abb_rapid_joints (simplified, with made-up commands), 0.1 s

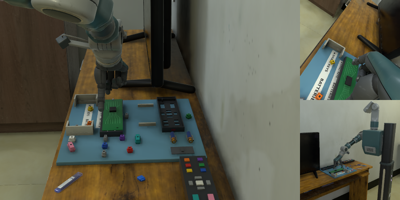R joints 84 38 -116 106 79 -28 2, 454 2 69, -6 -1 -100, 35 94 -3, 71, tips 16 -11 123, 15 106 124, 7 44 74, -9 41 66, -22 39 60. Torso joints 626. Base. Camera 253 -1047 516, 27 88 -39, 95 -30 -1
MoveAbsJ [84.5,38.3,-116.1,106.1,78.8,-27.7,1.8], v10, fine, tool0;
g_MoveTo 71.2;
Set_thumb [15.8,-11.4,123.3];
Set_index [15.2,105.8,123.6];
Set_middle [6.5,43.6,73.8];
Set_ring [-9.5,40.6,66.4];
Set_little [-21.5,39.1,59.7];
Set_torso [625.7];
Set_base [0.0,0.0,0.0];

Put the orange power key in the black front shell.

MoveAbsJ [84.5,38.3,-116.1,106.3,78.6,-27.7,1.9], v10, fine, tool0;
g_MoveTo 70.4;
Set_thumb [14.9,-10.0,123.6];
Set_index [15.3,105.1,123.7];
Set_middle [6.6,43.6,74.0];
Set_ring [-9.5,40.7,66.5];
Set_little [-21.4,39.1,59.8];
Set_base [-0.1,0.1,0.0];
